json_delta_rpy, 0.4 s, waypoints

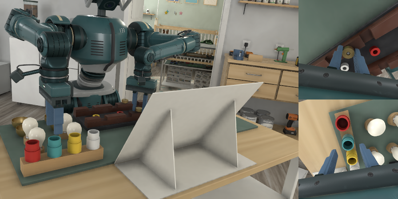R 596 -404 132, 0 0 -100, -100 2 0, 54. L 422 -15 70, -1 0 -100, -75 -66 1, 27. Base. Camera 1290 -630 444, -76 58 -30, 58 81 10

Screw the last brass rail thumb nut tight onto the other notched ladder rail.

{"right": {"position": {"x": 0.1, "y": 0.1, "z": 0.1}, "rotation": {"roll": 0.0, "pitch": 0.1, "yaw": 0.0}}, "left": {"position": {"x": 0.0, "y": 0.0, "z": -0.1}, "rotation": {"roll": 0.0, "pitch": 0.0, "yaw": -6.5}, "grip": 0.14}, "base": {"forward": -0.1, "left": 0.0, "turn_left": 0.0}}
